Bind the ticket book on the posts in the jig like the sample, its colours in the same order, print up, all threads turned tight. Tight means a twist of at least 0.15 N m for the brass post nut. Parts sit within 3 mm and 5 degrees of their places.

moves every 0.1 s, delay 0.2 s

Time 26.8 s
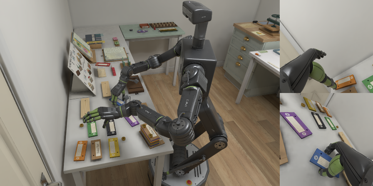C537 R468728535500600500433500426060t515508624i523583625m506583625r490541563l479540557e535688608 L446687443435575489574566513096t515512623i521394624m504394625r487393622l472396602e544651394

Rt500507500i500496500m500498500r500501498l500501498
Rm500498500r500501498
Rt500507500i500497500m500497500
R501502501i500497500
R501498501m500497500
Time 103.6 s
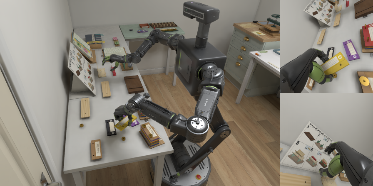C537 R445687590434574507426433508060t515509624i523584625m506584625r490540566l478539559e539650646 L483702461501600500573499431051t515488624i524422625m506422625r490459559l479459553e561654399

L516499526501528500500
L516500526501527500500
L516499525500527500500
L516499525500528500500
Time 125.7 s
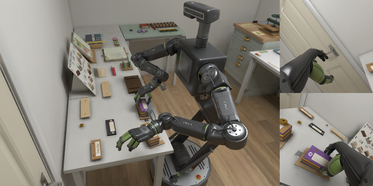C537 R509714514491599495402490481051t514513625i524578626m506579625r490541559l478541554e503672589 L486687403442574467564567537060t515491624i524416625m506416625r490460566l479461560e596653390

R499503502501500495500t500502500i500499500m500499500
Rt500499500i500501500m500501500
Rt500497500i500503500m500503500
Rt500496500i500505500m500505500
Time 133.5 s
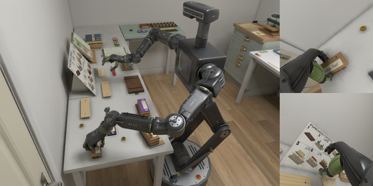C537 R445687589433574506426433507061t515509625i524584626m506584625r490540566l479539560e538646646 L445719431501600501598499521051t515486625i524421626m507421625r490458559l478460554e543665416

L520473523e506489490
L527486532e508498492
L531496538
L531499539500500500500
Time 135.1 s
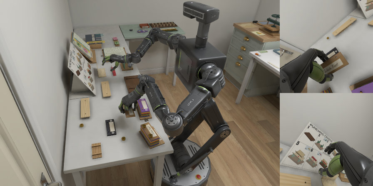C537 R445687589433574506426433507061t515509625i524584626m506584625r490540566l479539560e538647646 L489703487500600500598500521051t515486625i524421626m507421625r490458559l478460553e540669421

L510499512
hold
hold
hold
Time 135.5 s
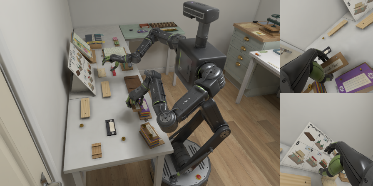C537 R445687590433574506426433507061t515509625i524584626m506584625r490540566l479539560e538647646 L498703498500600500598500521051t515486625i524421626m507421625r490458559l478460553e536672429

hold
hold
L509500507501500499500
L516500516502501499500e492497510
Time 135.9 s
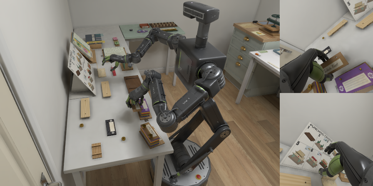C537 R445687589433574506426433507061t515509625i524584626m506584625r490540566l479539560e538647646 L498703498500600500598500521051t515486625i524421626m507421625r490458559l478460553e536672429

L523501525503501498500e484486514
L527502528503501497500e481481517
L523506524e484485516
L515510515502500499500e490489511
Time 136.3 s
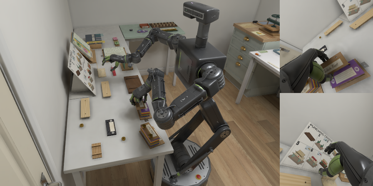C537 R445687589433574506426433507061t515509625i524584626m506584625r490540566l479539560e538647646 L507704508504600504598496520051t515486625i524421626m507421625r490458559l478460553e531668435

L508510507e495494504
L503507501e498496501
L501503499e499497500
hold
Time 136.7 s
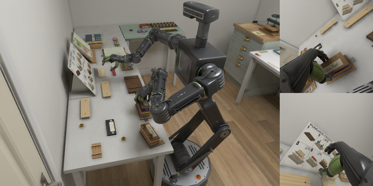C537 R445687589433574506426433507061t515509625i524584626m506584625r490540566l479539560e538647646 L511708512505600505598494520051t515486625i524421626m507421625r490458559l478460553e528665438

hold
hold
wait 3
L501502499
L502504499
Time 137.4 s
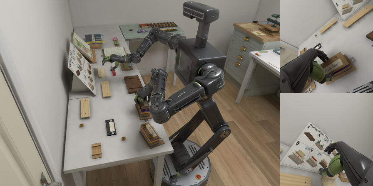C537 R445687589433574506426433507061t515509625i524584626m506584625r490540566l479539560e538647646 L511708512505600505598494520051t515486625i524421626m507421625r490458559l478460553e528664438

L502504499
L501503499
L501503499
L501503499
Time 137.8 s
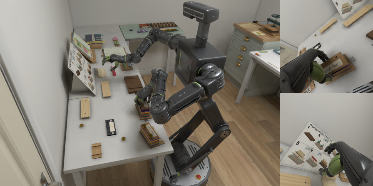C537 R445687589433574506426433507061t515509625i524584626m506584625r490540566l479539560e538647646 L511710512505600505598494520051t515486625i524421626m507421625r490458559l478460553e529665437

L501502499
L501502499
hold
hold
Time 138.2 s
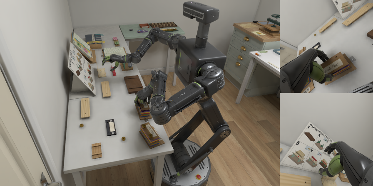C537 R445687589433574506426433507061t515509625i524584626m506584625r490540566l479539560e538647646 L511712512505600505598494520051t515486625i524421626m507421625r490458559l478460553e529666437

hold
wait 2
L502502500499501503500
L503505500499501505500
L503505501499500504500
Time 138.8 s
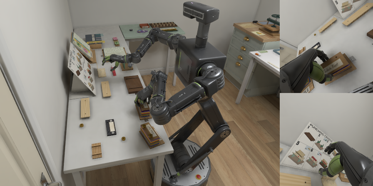C537 R445687589433574506426433507061t515509625i524584626m506584625r490540566l479539560e538647646 L511712512503600505598496519051t515486625i524421626m507421625r490458559l478460553e529666437

L502503500
L501502498501500498500
L500500497501500495500
L500500498501500496500
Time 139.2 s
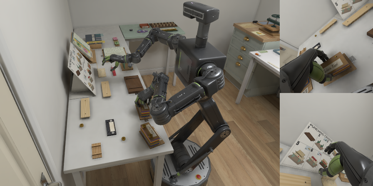C537 R445687589433574506426433507061t515509625i524584626m506584625r490540566l479539560e538647646 L511714512500600504598499519051t515486625i524421626m507421625r490458559l478460553e529668438

Lt500495500i499503500m500502500
Lt500498500i500501500m500501500
L502499500t500501500i500499500m500499500
Lt500503500i500496500m500497500
Lt500504500i500495500m500495500
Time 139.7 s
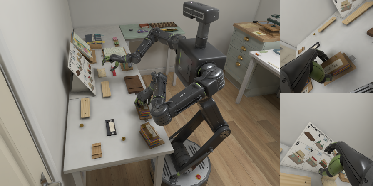C537 R445687589433574506426433507061t515509625i524584626m506584625r490540566l479539560e538647646 L511714512504600505598495519051t515487625i524421626m507421625r490458559l478460553e530668437

hold
Lr500500502l500500502
Lr501502503
Lr501502504
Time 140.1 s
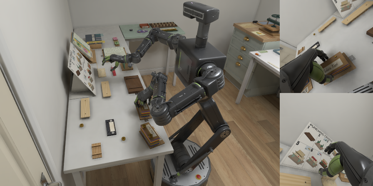C537 R445687589433574506426433507061t515509625i524584626m506584625r490540566l479539560e538647646 L511714512505600505598495519059t515491625i524416626m507416625r490458559l478460553e530668437

Ll500500502
Lr500500502
Lr500499503l501501504
hold
